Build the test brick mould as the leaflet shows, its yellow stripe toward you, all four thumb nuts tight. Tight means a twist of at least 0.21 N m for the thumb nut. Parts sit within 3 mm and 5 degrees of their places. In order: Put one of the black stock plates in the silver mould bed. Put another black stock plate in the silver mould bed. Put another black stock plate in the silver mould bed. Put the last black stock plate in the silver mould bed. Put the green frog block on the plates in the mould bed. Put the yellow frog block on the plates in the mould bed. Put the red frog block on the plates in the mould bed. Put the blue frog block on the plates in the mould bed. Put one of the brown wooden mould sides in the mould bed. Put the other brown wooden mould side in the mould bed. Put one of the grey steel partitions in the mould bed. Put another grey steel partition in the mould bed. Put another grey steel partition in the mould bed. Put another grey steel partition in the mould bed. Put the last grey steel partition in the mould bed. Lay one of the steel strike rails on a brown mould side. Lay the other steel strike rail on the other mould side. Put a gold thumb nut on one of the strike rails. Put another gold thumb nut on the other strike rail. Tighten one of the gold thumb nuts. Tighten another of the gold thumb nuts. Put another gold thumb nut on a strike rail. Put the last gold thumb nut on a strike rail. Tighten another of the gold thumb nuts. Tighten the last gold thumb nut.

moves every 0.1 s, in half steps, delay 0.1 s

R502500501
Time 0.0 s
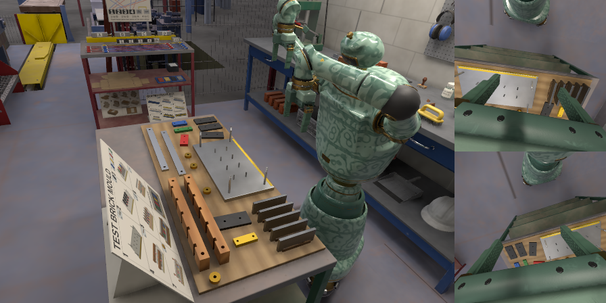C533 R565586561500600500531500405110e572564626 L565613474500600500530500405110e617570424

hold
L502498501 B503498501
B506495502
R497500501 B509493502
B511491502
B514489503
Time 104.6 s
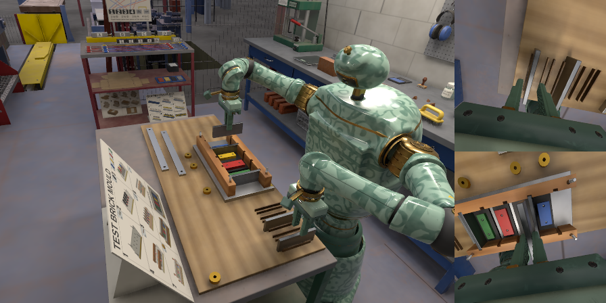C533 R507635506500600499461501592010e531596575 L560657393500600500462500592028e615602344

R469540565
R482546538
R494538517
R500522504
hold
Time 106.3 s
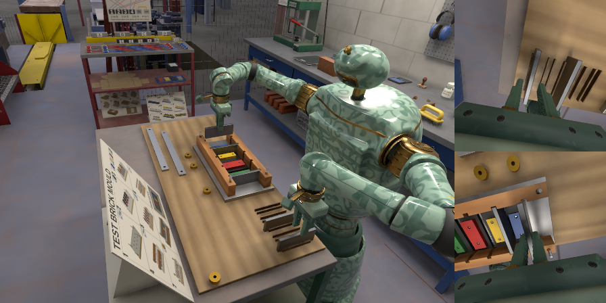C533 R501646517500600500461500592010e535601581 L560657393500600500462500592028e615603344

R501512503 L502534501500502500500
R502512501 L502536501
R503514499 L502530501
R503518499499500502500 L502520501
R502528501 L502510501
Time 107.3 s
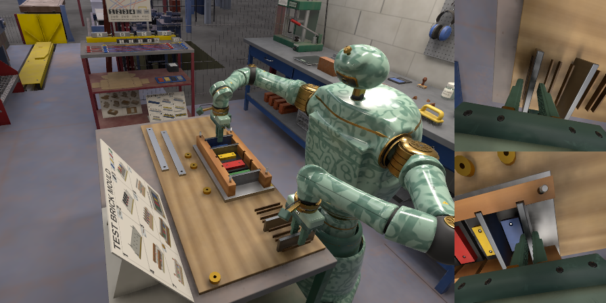C533 R501661518500600499461501592010e535607582 L561667393500600500463500593028e614608344

hold
hold
L500500500500500500479
hold
hold
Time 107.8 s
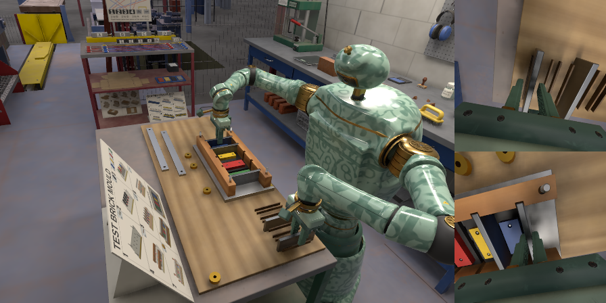C533 R501662518500600500461500592010e535607582 L561667393500600500463500593011e614608344

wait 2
L501498498500500500497
L501498498500500500497
L503498499500500500497
L502498501500502500497
L502498501500502500497
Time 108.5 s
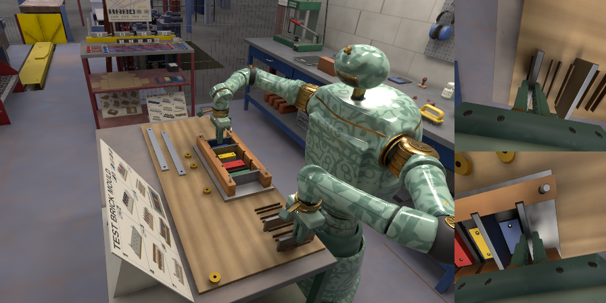C533 R501662518500600500461500592010e535607582 L561667393500600500463500593010e615608344

hold
hold
R502506501500500500514 L501498498498500499497
R502506501500500500509 L501498498498500499497
hold
R501498498
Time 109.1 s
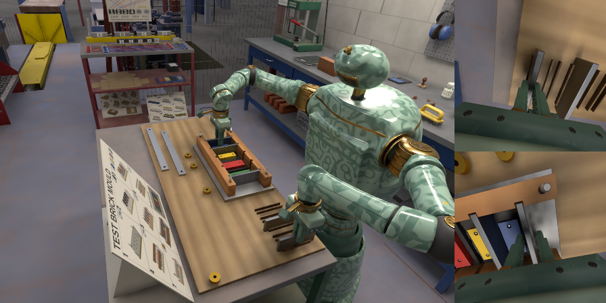C533 R501663518500600500461500592019e535607582 L561667393500600500463500593010e614608344

R501488498 L501488498500500500497
R499472497500498500500 L501470498500500500497
R488454489500486500500 L498446508
R471444474500466500500 L493424526
R452454457500446500500e462466447 L484418548
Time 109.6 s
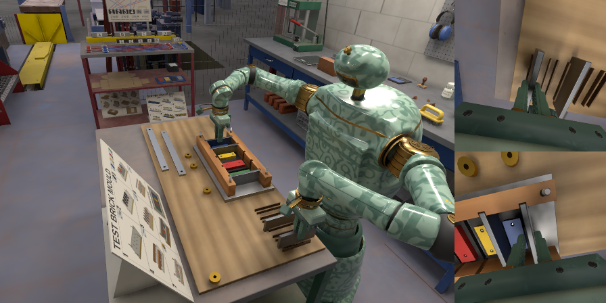C533 R499655516500600499454500589019e532604579 L561659394500600500463500593010e613603345

R441474445500434500500e457470435 L476430573
R436492442500430500527e458476429 L472448589499498502500
R436506442500426500500 L470460597
R435508439500426500500 L469464599
R436510440499428502500 L469466599500498500500
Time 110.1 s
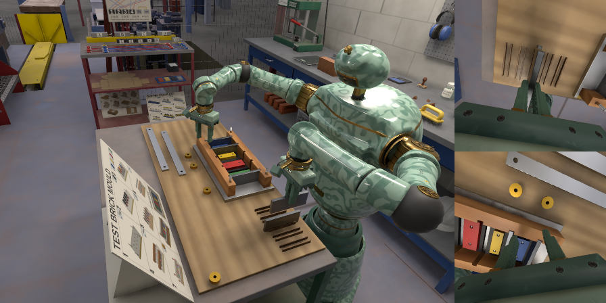C533 R483651500501600500410501544046e521598559 L553644416500600499462501593010e592594358

R435512439499426502500 L469464599500498500497
R434516441499426502500 L469466599502498501497
R438526441499428502500 L469472599501498503497
R444542446499436502500 L469482594501498503497
R457548462501452503500 L476498577501500503497
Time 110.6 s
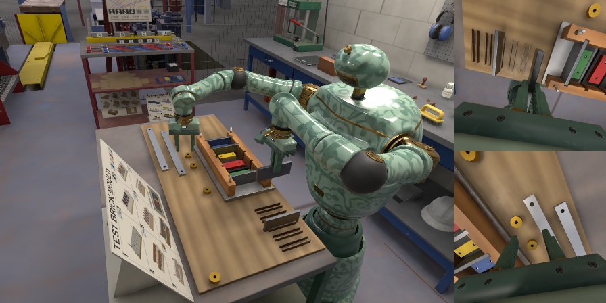C533 R466656484501600500403501477046e515600533 L545636443501600499461501592010e575589380

R477546479501474503500 L484516548502500501497
R495534493499490502500 L493520521502500501497
R500516500 L499510506499500502497
L502500501499500502497
hold
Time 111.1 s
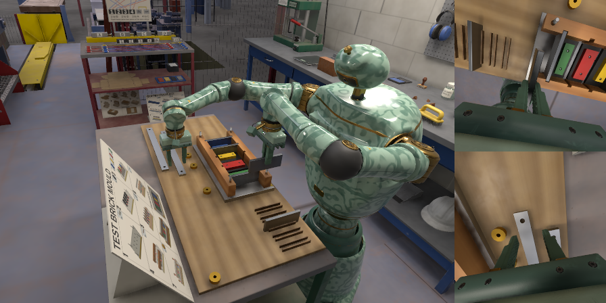C533 R461665480501600499408500460046e515604528 L542640452500600499461501592010e571591386

L501496498502500501497
L500496500500500500497
L502496501500500500497
L502496501500500500497 B501497500
L502496501500500500497 B503487500
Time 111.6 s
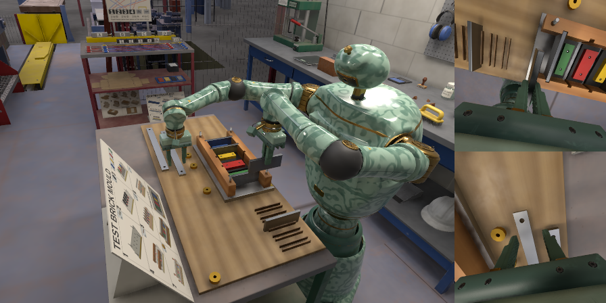C533 R461665480500600499408500461046e514604528 L542640452500600500461500592010e571591386

L501496503500500500497 B507473500
R497502505 L498496508498500499497 B510460500
L497498505498500499497 B512450500
L501498503500500500497 B514445500
L503496499500500500497 B515443500
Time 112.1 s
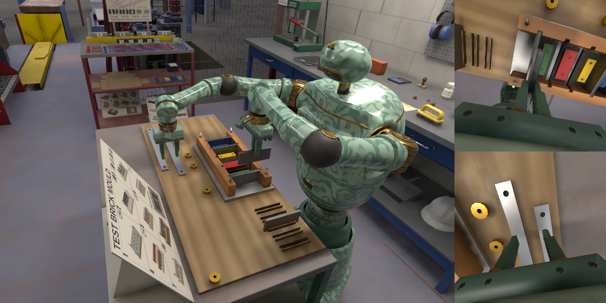C533 R449665496500600499408500461046e501604546 L530640468500600500461500592010e557591404

B513446500
L502496501500500500497 B512453500
L504494500501500503497 B509464500
B506476500
L505496496500500500500
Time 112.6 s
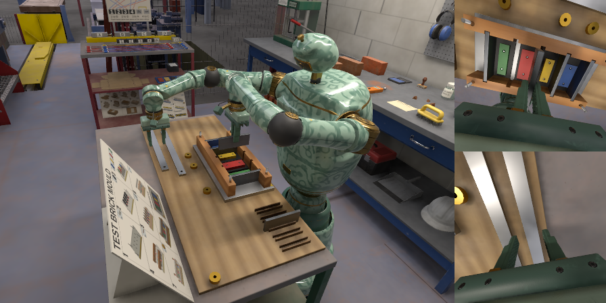C533 R433665516501600499408500461046e487604565 L514640489500600500461500592010e543591423

hold
L504494497500500500497
L502494501500500500497
L501496503500500500497
L502496501500500500497
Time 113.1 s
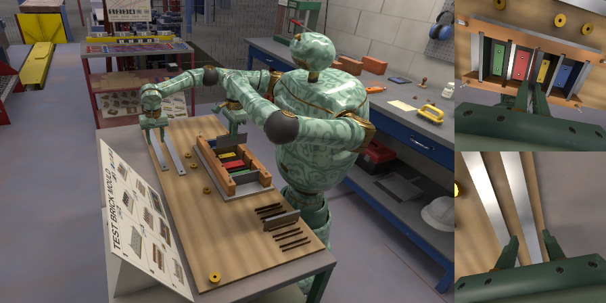C533 R433665517500600499408500461046e487604565 L514640490500600500461501592010e543591423

hold
L502496501500500500497
L502496501500500500497
L502496501500500500497
L502500501500500500497
L502516501500502500497
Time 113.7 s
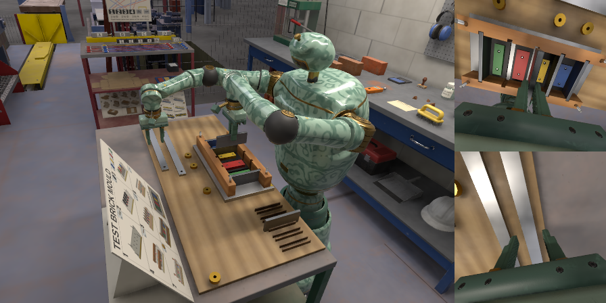C533 R433665517500600499408500461046e487604565 L514640490501600500461500592010e543591423

L502530501
L500532500
L500528500500502500500
L503520499
L502514501
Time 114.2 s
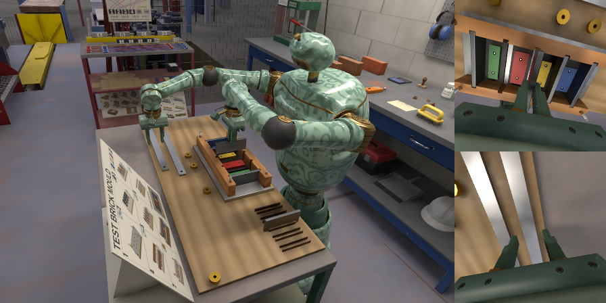C533 R433665517500600499408500461046e487604565 L514648490501600500462501593010e542596423

L502514501
L502518501
L503530499
L503538499
L503540499
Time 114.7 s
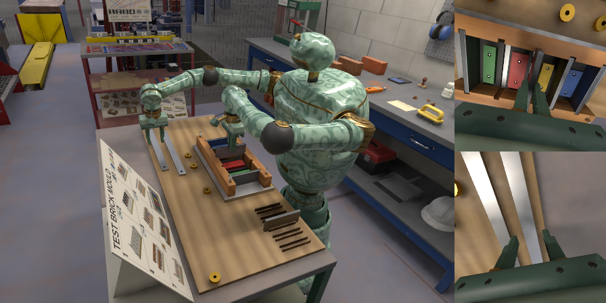C533 R433665517500600499408500461046e487604565 L514655490501600500462501593010e541601422

L502534501
L502522501
L503512499
L503504499
hold
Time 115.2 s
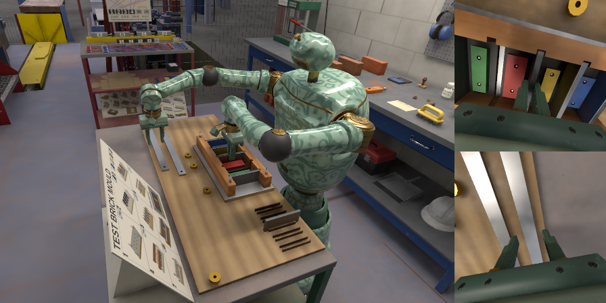C533 R433665517500600499408500461046e487604565 L514663490501600500462500592010e541605422

hold
L502504501500500500515
L502504501500500500509
hold
hold
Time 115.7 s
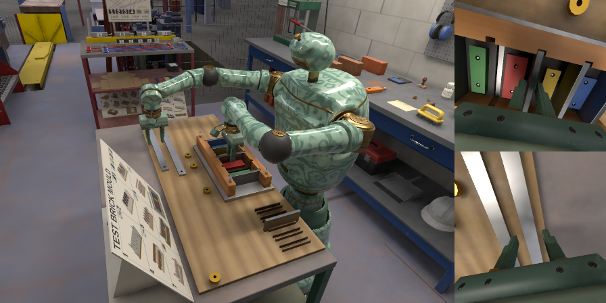C533 R433665517500600499408500461046e487604565 L514663490501600500462500592019e541606422

L502494501
L502480501
L500460500
L501434498
L506418492
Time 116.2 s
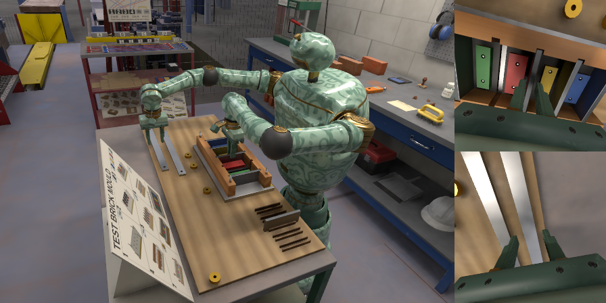C533 R433665517500600499408500461046e487604565 L514655489501600500462500593019e542600422

L520426465
L535446437500500500509
L542472418
L546492411
L549504410
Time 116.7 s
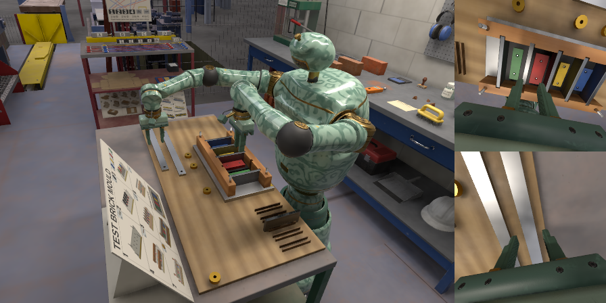C533 R433665517500600499408500461046e487604565 L522643473500600500462500593028e553593407

L550508407
L550510407
L550510409
L549510410
L549510410
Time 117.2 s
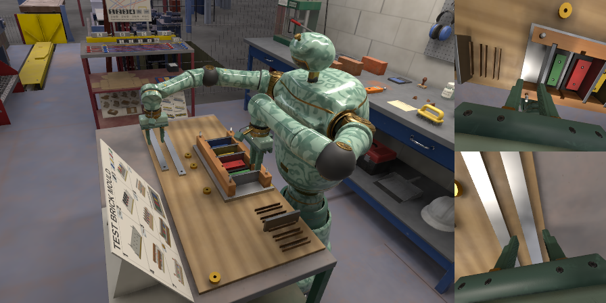C533 R433665517500600499408500461046e487604565 L535645448500600500462500593028e576596387

L550510409499498497500
L550510409
L549512410
L549514410
L545522417
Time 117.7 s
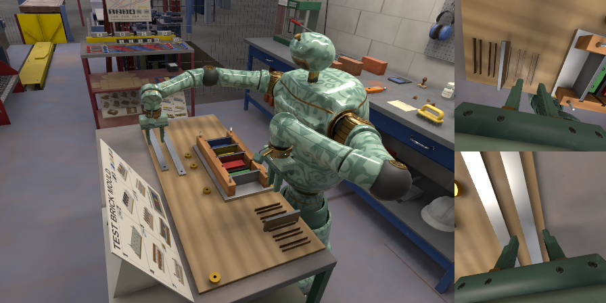C533 R433665517500600499408500461046e487604565 L548648423500600500461500592028e604600378

L539532428
L526536455
L512534477
L505520491
hold
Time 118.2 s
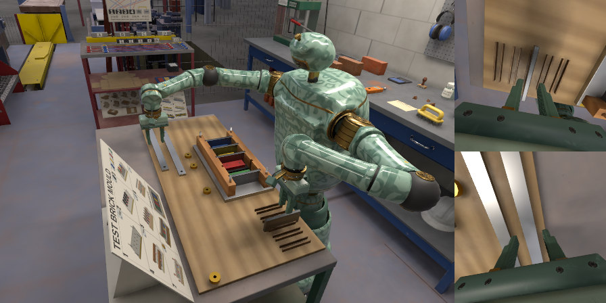C533 R433665517500600499408500461046e487604565 L553656412501600500461501592028e617605377

L502500501
hold
hold
L500502500
L499512497
L497524496
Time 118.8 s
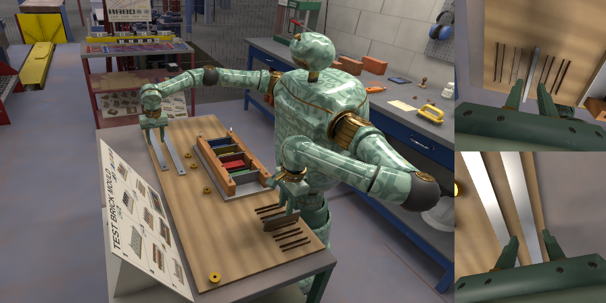C533 R433665517500600499408500461046e487604565 L553657412501600499461501592028e617606377

L497536496
L499540497501502503500
L500532500
L502520501500500500500
L502510501
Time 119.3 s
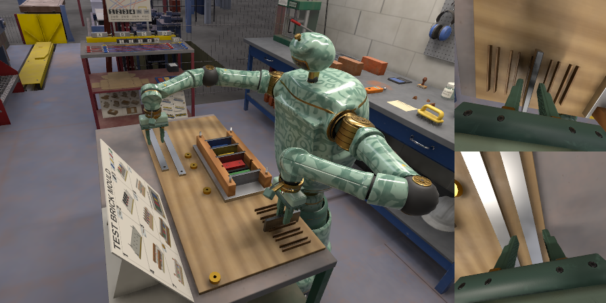C533 R433665517500600499408500461046e487604565 L553666411501600500462500592028e617608377

hold
hold
L500498500500500500479
L500498500
hold
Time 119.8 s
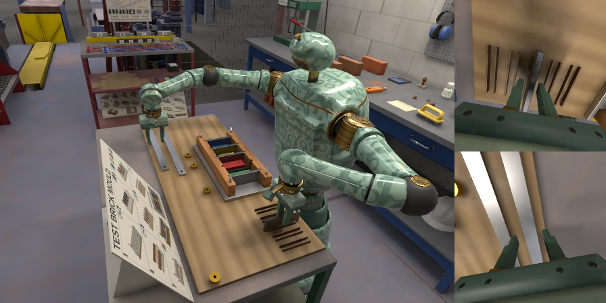C533 R433665517500600499408500461046e487604565 L553667411501600500462500592010e617609377

hold
L502496501
L502480501499500502497
L499460502
L495434509500500500500
L490414520
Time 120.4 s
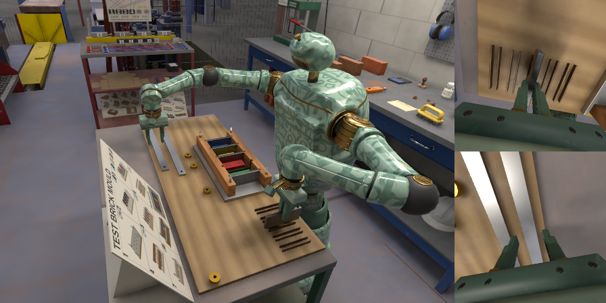C533 R433665517500600499408500461046e487604565 L552659412500600500462500592010e616607377

L478418543
L466436566
L458452582e405460514
L454464589
L455472592
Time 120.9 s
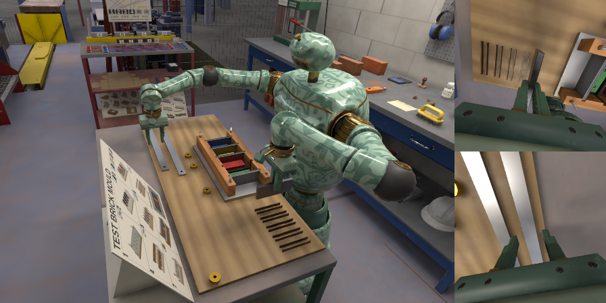C533 R433665517500600499408500461046e487604565 L543643429501600500462501592010e595597380

L455478592
L452480592
L452480592499498502500
L452478592
L454480593
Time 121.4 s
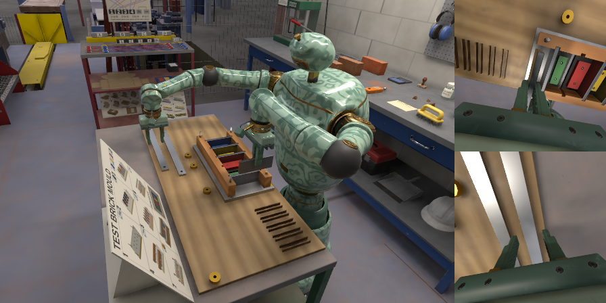C533 R433665517500600499408500461046e487604565 L530638454501600499461501592010e568592393

L454490593
L454502589
L465522568
L477538544
L489538521
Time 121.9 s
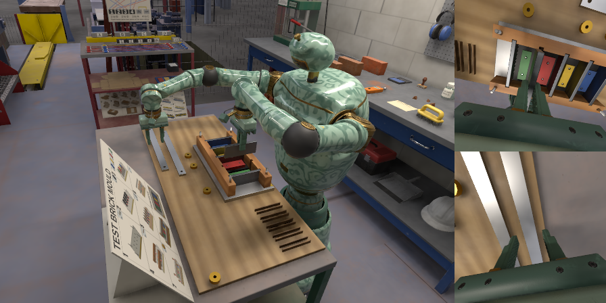C533 R433665517500600499408500461046e487604565 L520642474501600499461501592010e551593409

L499528506
L502514501
hold
hold
hold
R502516505 L502502496500502500500
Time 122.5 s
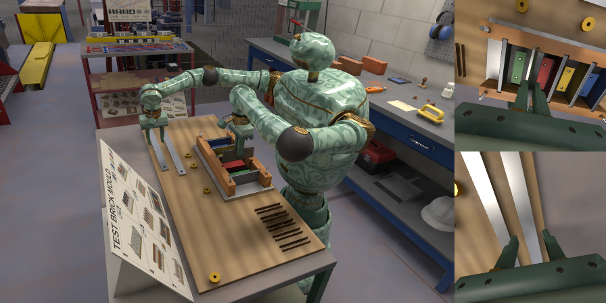C533 R433665517500600499408500461046e487604565 L519647475500600500461500592010e550596409

R502532510 L500508496
R500534509 L499512497
R500526504 L500512500
R504514502 L503514499
R502502501 L504518500
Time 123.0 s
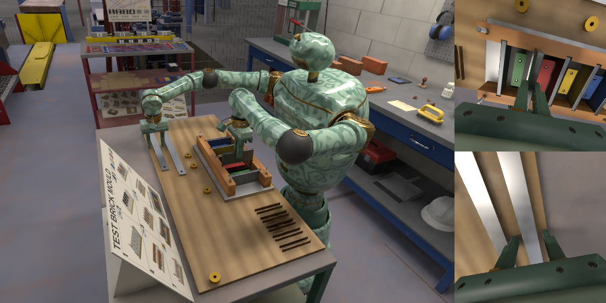C533 R433672518501600499408500461046e486608566 L519650474501600500462500592010e550598408

L502530501
L502538501
L502538501
L503532499
L502520501
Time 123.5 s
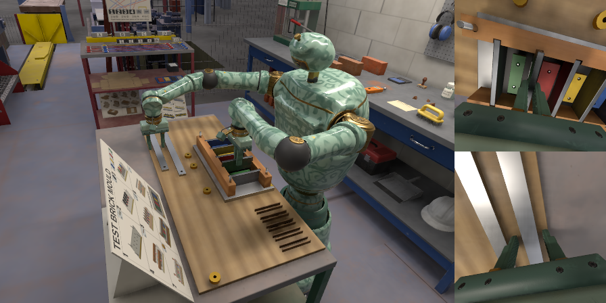C533 R433672518500600499408500461046e487608566 L519660474501600500462500592010e549605408

L502512501
hold
hold
hold
R502498501500502500474
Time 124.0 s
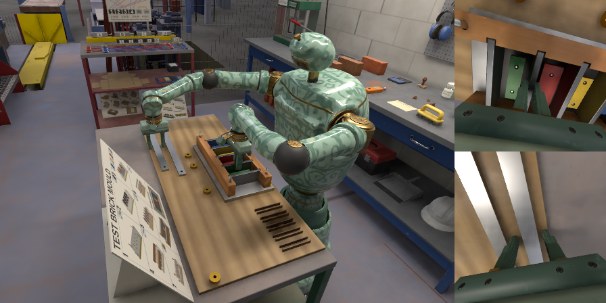C533 R433672518500600499408500461046e487608566 L519663474501600500462500592010e549606408

hold
R502498501500500500500
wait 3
R500498500500500500490 L502502501500500500514
L502502501500500500509
hold
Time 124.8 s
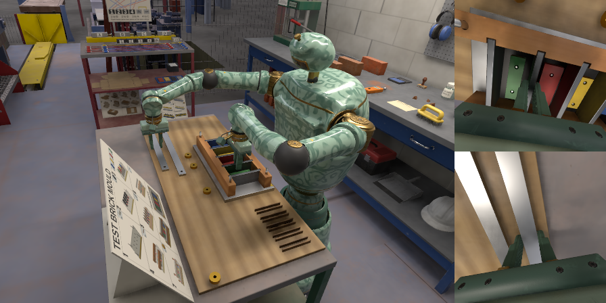C533 R433672518500600499408500462028e487608566 L519663474501600500462500592022e549606408

hold
R502490501 L501490498
R503472499 L501472498
R513448493 L499452488500496500500
R532428483 L498436470500490500500
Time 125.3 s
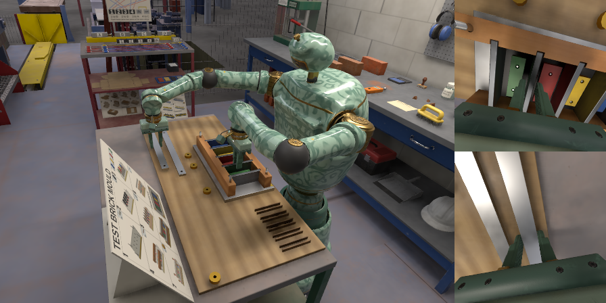C533 R433668518501600500408500462028e487606567 L519658473501600500461500592019e550603407

R551422470 L494438445500484500500
R569432459 L491452421500476500500
R579446451 L488468406500472500528
R585456449 L486484401499470502500
R587460448 L486494401499470502500
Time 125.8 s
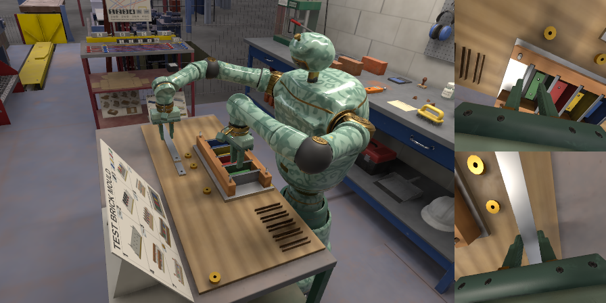C533 R451653508500600500408500462028e488596570 L516647452500600500441500581047e563596396

R587462448498498499500 L486500401500470500500
R587462448 L486504401498470499500
R587462448 L486506401497470501500
R587462448 L486506401497470501500
R588460447498500499500 L485506398500470500500
